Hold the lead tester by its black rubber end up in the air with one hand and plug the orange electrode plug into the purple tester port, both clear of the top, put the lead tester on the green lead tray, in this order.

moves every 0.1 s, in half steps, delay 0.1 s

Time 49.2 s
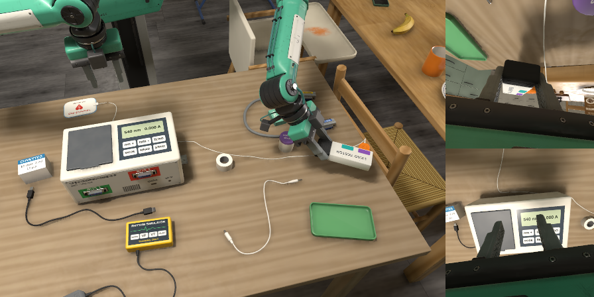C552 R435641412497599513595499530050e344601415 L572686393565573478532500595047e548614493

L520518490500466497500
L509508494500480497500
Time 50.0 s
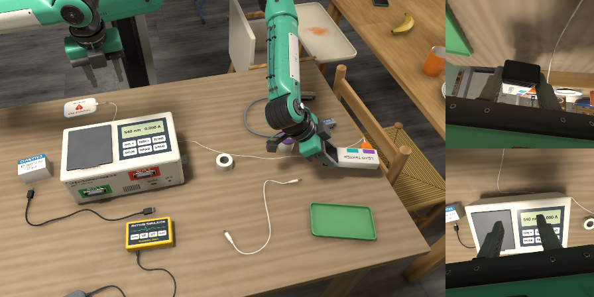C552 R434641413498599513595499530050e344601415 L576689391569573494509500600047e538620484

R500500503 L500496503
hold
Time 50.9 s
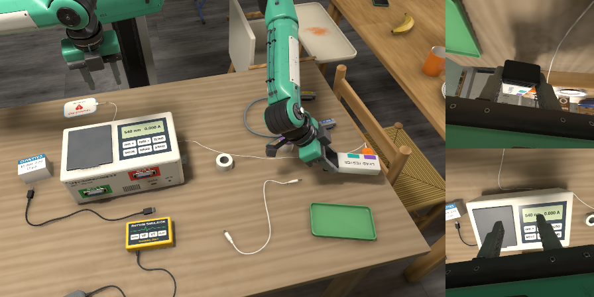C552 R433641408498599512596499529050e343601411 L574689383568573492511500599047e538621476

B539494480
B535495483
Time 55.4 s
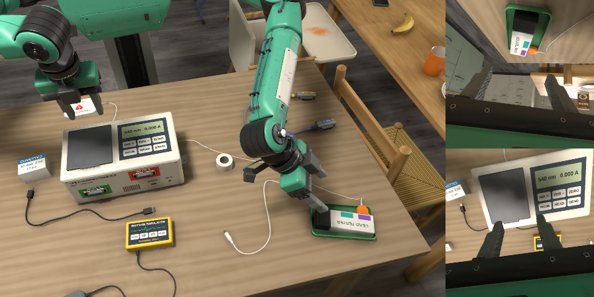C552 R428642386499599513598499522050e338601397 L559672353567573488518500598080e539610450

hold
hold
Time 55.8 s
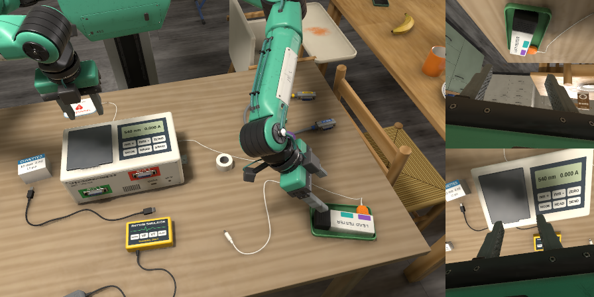C552 R428642386499599513598499522050e338601397 L559672353567573488518500598080e539610450

hold
hold
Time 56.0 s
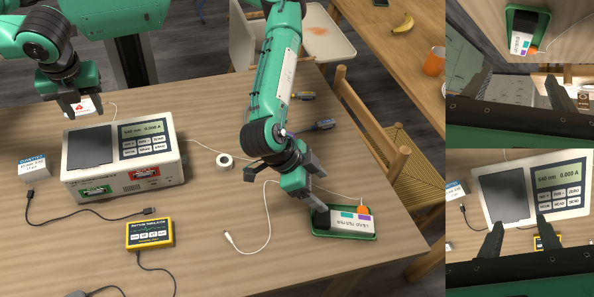C552 R428642386499599513598499522050e338601397 L559672353567573488518500598080e539610450

hold
hold
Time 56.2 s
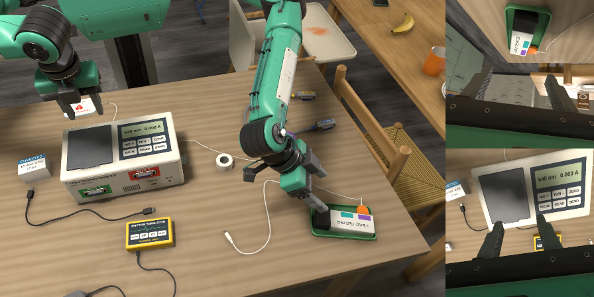C552 R428642386499599513598499522050e338601397 L559672353567573488518500598080e539610450

done
